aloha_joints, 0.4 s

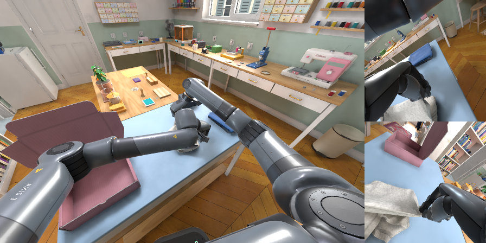R joints 55 36 -35 70 86 -81 -53, 662 -131 95, 0 -2 -100, 11 99 -2, 0, tips 11 43 123, 24 49 124, 6 45 63, -14 43 56. L joints 69 20 -75 100 46 -58 44, 481 -214 100, 0 -4 -100, -57 82 -3, 0, tips 15 -39 125, 24 -49 124, 6 -52 125, -13 -48 121. Torso joints 580. Base. Head -14 43. Camera 131 -21 580, 71 -18 -68, -25 -97 0
[1.211, 0.346, -1.316, 1.745, 0.798, -1.016, 0.775, 0.00, 0.015, -0.039, 0.125, 0.024, -0.049, 0.124, 0.006, -0.052, 0.125, -0.013, -0.048, 0.121, 0.966, 0.621, -0.603, 1.218, 1.495, -1.418, -0.928, 0.00, 0.011, 0.043, 0.123, 0.024, 0.049, 0.124, 0.006, 0.045, 0.063, -0.014, 0.043, 0.056, 0.580, 0.000, 0.000, 0.000, -0.250, 0.750]

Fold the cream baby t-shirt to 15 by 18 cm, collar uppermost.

[1.213, 0.486, -1.270, 1.927, 0.813, -1.052, 0.800, 0.00, 0.020, -0.069, 0.111, 0.022, -0.034, 0.117, 0.006, -0.042, 0.120, -0.012, -0.048, 0.121, 1.020, 0.630, -0.644, 1.303, 1.500, -1.442, -0.818, 0.00, 0.020, 0.064, 0.115, 0.022, 0.029, 0.114, 0.006, 0.045, 0.063, -0.013, 0.043, 0.056, 0.578, 0.000, 0.000, 0.000, -0.248, 0.749]
